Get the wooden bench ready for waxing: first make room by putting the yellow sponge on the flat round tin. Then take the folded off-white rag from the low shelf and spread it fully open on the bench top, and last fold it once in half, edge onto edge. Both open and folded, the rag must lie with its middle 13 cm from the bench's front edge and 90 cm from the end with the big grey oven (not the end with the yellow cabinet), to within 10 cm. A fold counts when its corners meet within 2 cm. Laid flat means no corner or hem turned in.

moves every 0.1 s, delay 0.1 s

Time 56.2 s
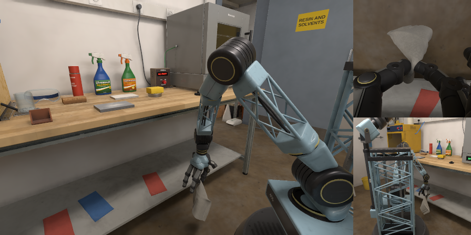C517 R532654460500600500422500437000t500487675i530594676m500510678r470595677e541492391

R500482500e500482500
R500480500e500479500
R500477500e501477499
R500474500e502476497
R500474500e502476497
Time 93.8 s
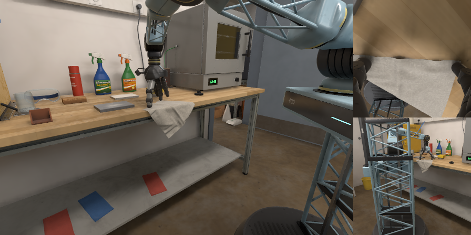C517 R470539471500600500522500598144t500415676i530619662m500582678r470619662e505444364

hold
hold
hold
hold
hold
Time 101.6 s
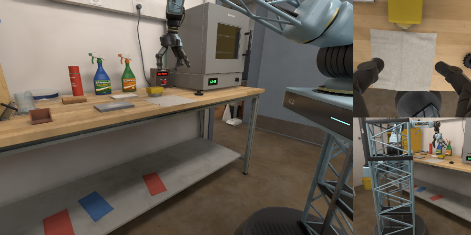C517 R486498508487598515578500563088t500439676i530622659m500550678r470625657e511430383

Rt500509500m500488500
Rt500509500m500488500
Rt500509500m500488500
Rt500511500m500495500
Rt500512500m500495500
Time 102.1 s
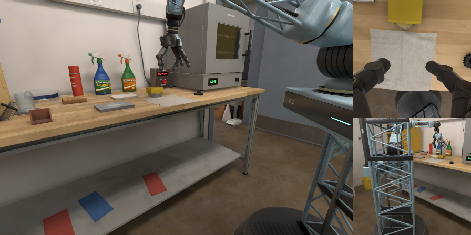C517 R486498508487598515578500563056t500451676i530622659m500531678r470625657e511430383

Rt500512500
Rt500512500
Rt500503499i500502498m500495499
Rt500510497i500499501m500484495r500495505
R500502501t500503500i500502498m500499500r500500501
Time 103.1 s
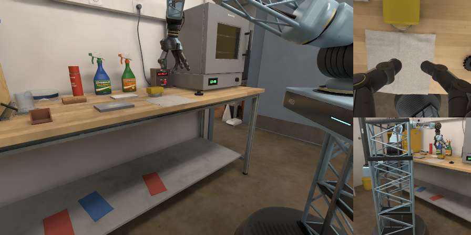C517 R486506513489598514578500563031t500470676i530621660m500524678r470621660e509435390

R504544526498500499500r500503497e493528531
R504539525499500499500r500503497e496523528
R503532519499500499500i500503497r500503497e498518522
R502522513r500503497e499512515
R501513508r500503497
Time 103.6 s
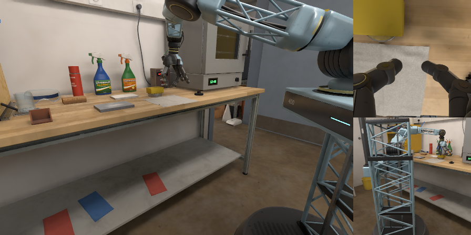C517 R488524524491599511577500563033t500471676i530621660m500527678r470618663e507445402

R500506504
Ri500503497r500503497
hold
Rr500505496
Ri500503497r500506495
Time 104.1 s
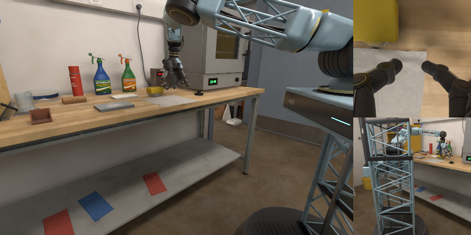C517 R488528526491599511577500563033t500471676i530619662m500527678r470616665e507447404

Ri500503497
R500504500498500499500i500503497r500505496
R500509500496500498500i500503497r500505496
R500517501493500496500r500505496
R500521501492500495500r500504497
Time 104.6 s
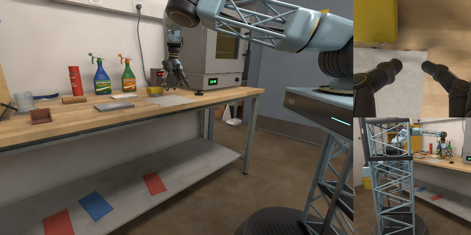C517 R488530526493599507578501563033t500471676i530616664m500527678r470622660e507448406

R500521501493500496500e501516520
R500517500495500498500i500506495e500514513
R500511500
R500509500499500500500
R500506500i500508493
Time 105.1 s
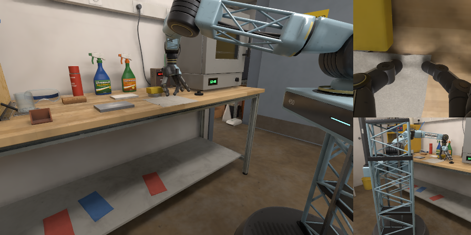C517 R488539526498600499578502563032t500471676i530618663m500526677r470624658e507454414

Rt500502500i500506495m500497500r500500499
Rt500505499i500502498m500493499r500497503
Rt500507498i500495504m500490498r500493506
Ri500491507m500494499r500491507
Rt500503500m500498500r500491507
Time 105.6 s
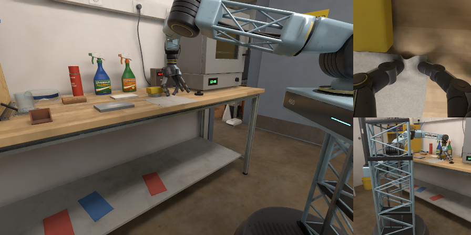C517 R488539526498600498578503563020t500475674i530619662m500518675r470619662e508455414

Ri500492506m500502501r500494504
Rm500503502r500498501
Ri500498501m500501501r500502498
Rt500506499i500501499m500493498r500500499
R500503500500500500500t500512496i500499500m500484494r500496502
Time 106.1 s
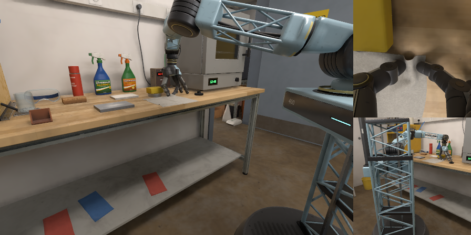C517 R488539526498600498578503563016t500478674i530611668m500517675r470613666e508454414

Rt500514495i500494503m500481492r500492505
R501502501499500501500t500512496i500492505m500484494r500492505
R501501501499500502500t500510498i500492505r500492505
R501501501498500502500t500510497i500492505r500492505
Rt500511497i500493504m500487495r500492504
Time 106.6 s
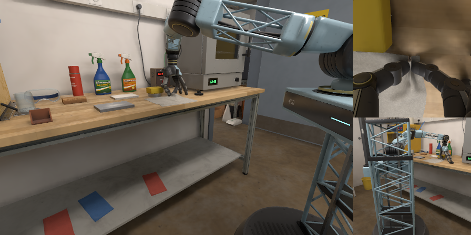C517 R488539526495600497578506563000t500484673i530604672m500508673r470603672e508454415

Rt500512496m500485494r500494503
hold
Rt500512495i500496502m500484493r500495502
Rt500513495r500495502
R499503499r500495502
Ri500496502
Rm500483493
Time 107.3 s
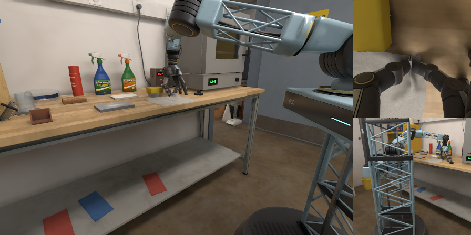C517 R488539527496600496578505563000t500485674i530601674m500508674r470598674e508454416

hold
hold
R499503499t500515494m500481491
R499502499m500480490
Rt500516493
hold
hold
hold
hold
hold
hold
hold
Rt500516493m500478490
R499502499m500478489
Rt500517492
hold
hold
hold
hold
hold
hold
hold
R499501499
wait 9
R500496498500500500500t500514494m500482492r500497502
R501490498501500499500t500512495m500485493
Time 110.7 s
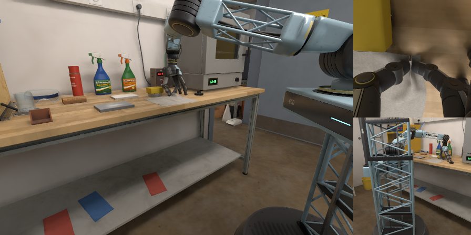C517 R488539526496600496578506563000t500485675i530600674m500508675r470598675e508453416

R501485497502500498500t500511496i500497501m500487495
R502483497502500497500t500510496m500488495e498496491
R501486497502500498500i500498500m500489496e497499492
R501489498502500498500t500509496i500498500m500490496e498499494
hold
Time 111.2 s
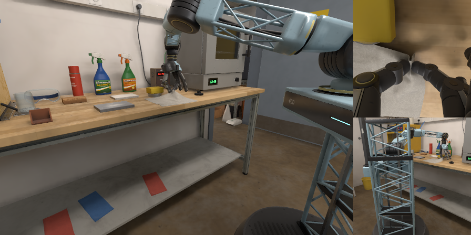C517 R489532525499600499578501563000t500485675i530596676m500508675r470595677e508451412

Rt500509497
Rm500491497
hold
R501499499
R505494496503500502500
R510489493507499504500m500490496
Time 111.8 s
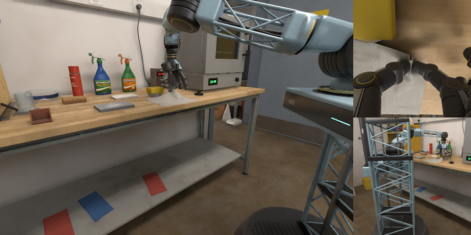C517 R490531525499600501578500563000t500485675i530594676m500508676r470595677e507450410

R516482486510499506500
R520479480512499507500e497477451
R524478474512500506500e499476446
R525481469511500505500e502476446
R526487467510500504500e505477448
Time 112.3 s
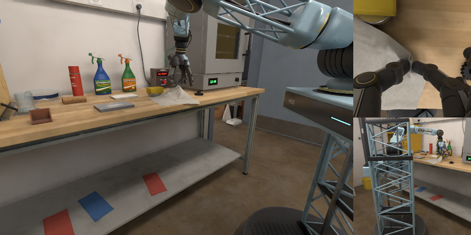C517 R498522516489598518577497564000t500485675i530594676m500508676r470595677e507440392

R526494465510499504500e506482448
R526506465510499505500e506488451
R525517468511500506500e505494455
R520524475510500505500e502500465
R515526480509500504500e499506474
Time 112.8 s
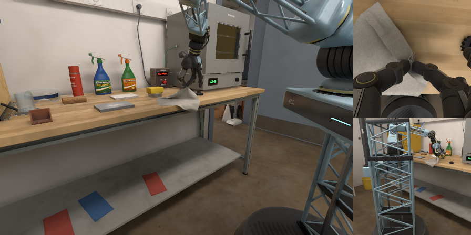C517 R512525499477590537577493563000t500485675i530594676m500508676r470595677e511432363

R511526486508500504500e497511481
R509525489508500504500
R506521492508500504500
R504516495507500503500
R503509497504500502500
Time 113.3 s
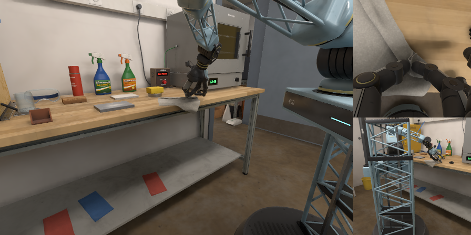C517 R516535494472583548577490563000t500485675i530594676m500508676r470595677e509437357

hold
hold
R499500500
hold
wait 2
R497497506498499498500
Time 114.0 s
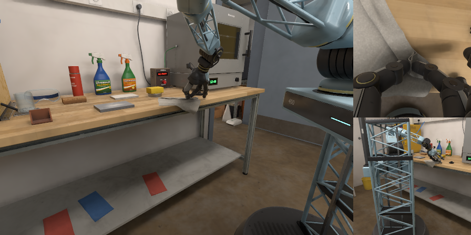C517 R516537494471582550577490562000t500485675i530594676m500508676r470595677e508440355

R495494514495498496500
R492490522492498494500
R492489526491498492500e500492535
R491490528490497491500e498498538
R493494530490497491500e496504541
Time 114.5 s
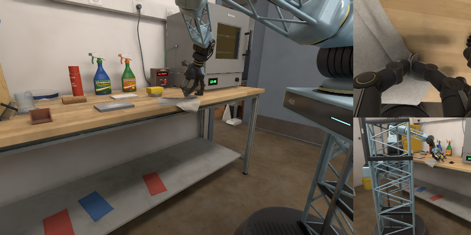C517 R513533504479590538574489567000t500485675i530594676m500508676r470595677e508435369

R495497532491497492500e497507543
R496499531492497492500e497511542
R495500530492497492500e498513541
R495500528492498493500e499513540
R497501522494498495500e500511532
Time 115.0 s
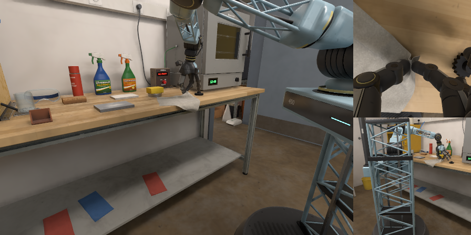C517 R510532519491597523569489572000t500485675i530594676m500508676r470595677e507441390

R498500515496499497500
R499500507
hold
hold
R500499500
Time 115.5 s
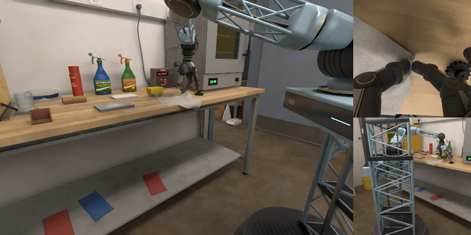C517 R510532523494598519568490573000t500485675i530594676m500508676r470595677e507443396

hold
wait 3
R506500497499500499500
R513500494498500498500
R520500492498500498500
R522500491498500498500e501496498
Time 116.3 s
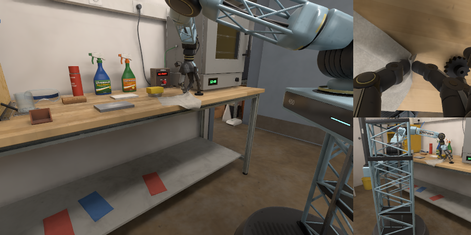C517 R514532521496598518568490573000t500485675i530594676m500508676r470595677e507441396

R523499490498500498500e501496498
R523499489497500498500e501496499
R523500489497500498500e502495500
R522500490497501498500e502496500
R517500492e502497500
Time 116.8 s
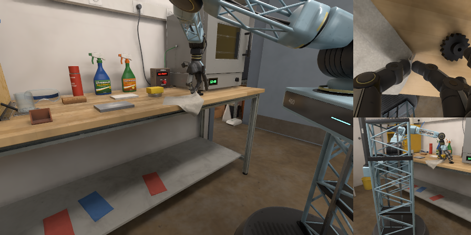C517 R526532516499599514568491573000t500485675i530594676m500508676r470595677e508439395

R513500494498500499500e501498500
R507500497
hold
hold
hold
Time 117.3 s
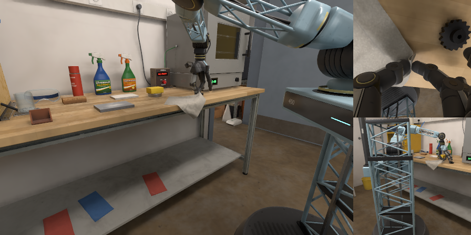C517 R529532514499599512568492573000t500485675i530594676m500508676r470595677e509438395

hold
hold
hold
R494500505
R486500510
R480500515
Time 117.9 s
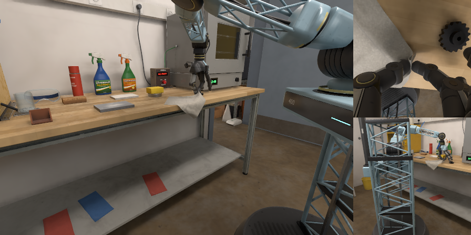C517 R527532516500599512568491573000t500485675i530594676m500508676r470595677e508439397

R477500516500500499500
R476500517e498511513
R475500518e498513514
R478501519499500500500e499512516
R481501519e501510519
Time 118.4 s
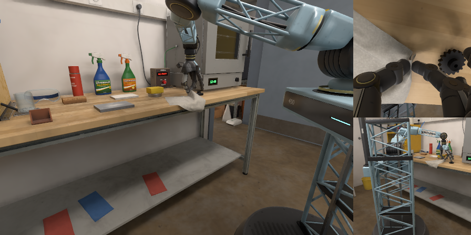C517 R515532525501599511568491573000t500485675i530594676m500508676r470595677e508445403

R484502519499500500500e502509520
R488503519498499500500e503510521
R490503519497499499500
R493503519498499499500
R494503518498499500500
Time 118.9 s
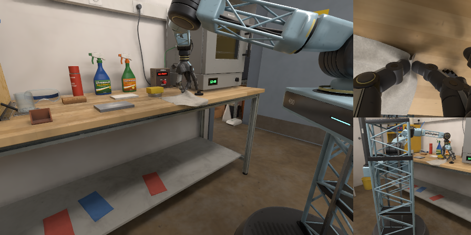C517 R509534535503600507567492574000t500485675i530594676m500508676r470595677e509450415

R494503517498499500500
R496503516498499500500
R496503513498499500500
R498501507
hold
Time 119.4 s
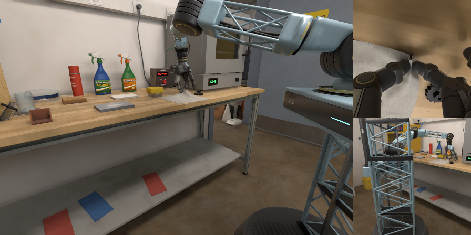C517 R507535542504600504566495575000t500485675i530594676m500508676r470595677e512452424

hold
hold
hold
R497503499499501501500
R495506498498502502500
R495508498497502502500
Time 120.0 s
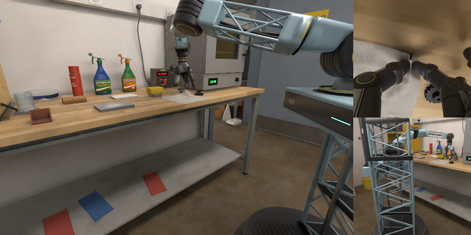C517 R506536541502600503566496575000t500485675i530594676m500508676r470595677e512452425

R497508498497502502500
R498508499e500505503
R499507500500501501500e498507501
Re498505500
R500505500
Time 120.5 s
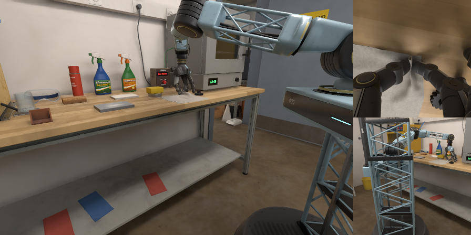C517 R504539540500600500568500573000t500485675i530594676m500508676r470595677e512454426

hold
hold
Rt500506497i500503499m500493497r500503498
Rt500497499i500512494m500504500r500514492
Rt500487500i500523487m500516502r500522487
Rt500484501i500521487m500520502r500521486
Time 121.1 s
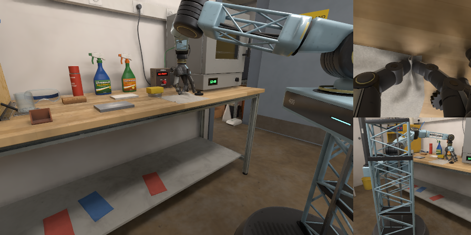C517 R504539540500600500568500573004t500485674i530604671m500512676r470606671e512454426

Rt500482502i500516489m500518502r500516489
Rt500484502i500511492m500514502r500511491
Rt500486502m500510502
Rt500489502i500505496m500508502r500504497
Rt500494501m500504501
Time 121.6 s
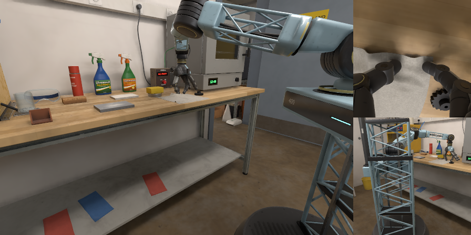C517 R504539541500600500568500573039t500467675i530624657m500529677r470624657e512454426

Rt500504500i500499501m500495500r500498502
Rt500510498i500497503m500488497r500494505
Rt500515496i500493505m500480494r500492507
Rt500513497i500491507m500484495r500492506
Rt500507500i500492506m500493499r500492506
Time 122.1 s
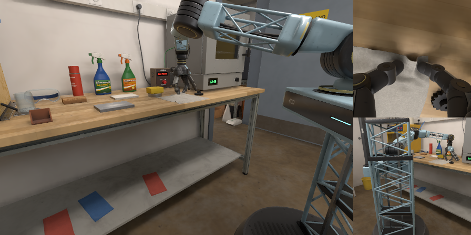C517 R504539540500600500568500573016t500476673i530618663m500515674r470619662e512454426

Ri500492505m500502502r500492506
Rt500499502i500492505m500505503r500492505
Rt500498502i500492505m500505503r500492505
Ri500493504m500504502r500496502
Rt500497502i500499501m500504502
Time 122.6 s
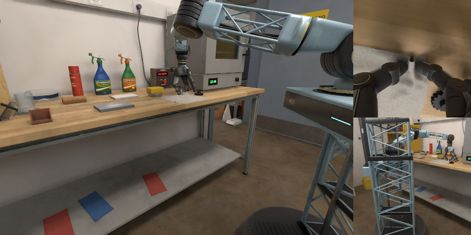C517 R504539540500600500568500573012t500480673i530605671m500516676r470606670e512454426

Ri500504497r500503498
Rt500495502i500508495m500506502r500505497
Rt500487502i500512492m500514502r500511493
Rt500479502i500514490m500522502r500514489
Rt500478502i500513490m500522502r500513490
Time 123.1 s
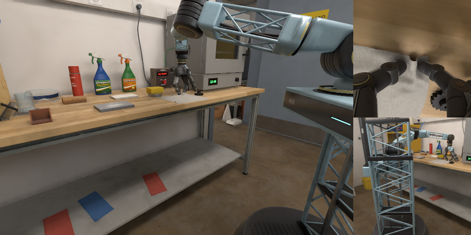C517 R504539541500600500568500573022t500476674i530614666m500522677r470615665e512454426

Rt500480501m500520501r500506495
Rt500483501m500517501r500505496
Rt500484501m500517501r500504497
Rt500486501m500514501
Rt500489501m500508501
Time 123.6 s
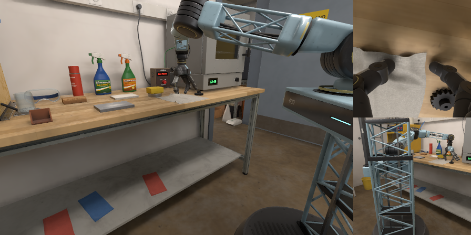C517 R504539541500600500568500573064t500456675i530624657m500543677r470623658e512454426

Rm500504501
Rt500497500m500502501
Rt500500501m500501501
Rt500502500m500500501
Rt500504500m500499501
Rt500506500m500498501
Rt500507500m500497501
Rt500507500m500497501
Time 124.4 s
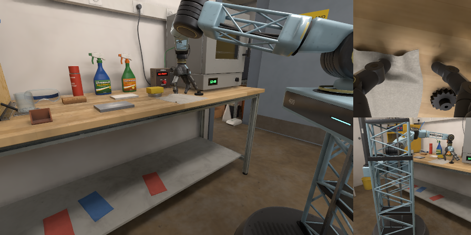C517 R504539541500600501568500573070t500452676i530624657m500545678r470625657e512454426

Rt500506501m500496501
Rt500506501m500495501
Rt500505500
Rm500494500
hold
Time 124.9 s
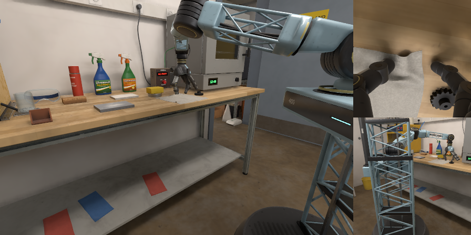C517 R504538541500600501568500573063t500458676i530624657m500544679r470625657e512454426

Rm500494500
Rt500501500m500494499
Rt500500501m500494499
Rt500499500
hold
R502505502t500498500
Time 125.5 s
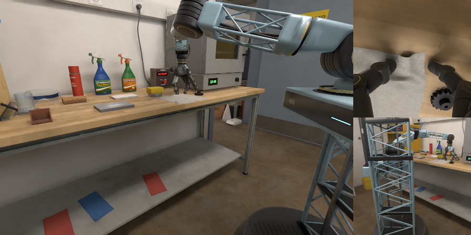C517 R504539541500600500568500573054t500460676i530624657m500538678r470625657e512454426

R504504504501500498500t500498500m500500501
R506503506502500497500t500498500m500501500
R506503506503500497500m500503500
R506503506m500503500
R505502506503500498500m500503500
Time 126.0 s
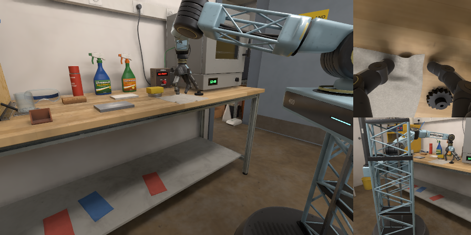C517 R506538543501600502568498573059t500456676i530624657m500538678r470625657e513454427

R504503505
Rt500501501
R501503500501500498500
hold
hold
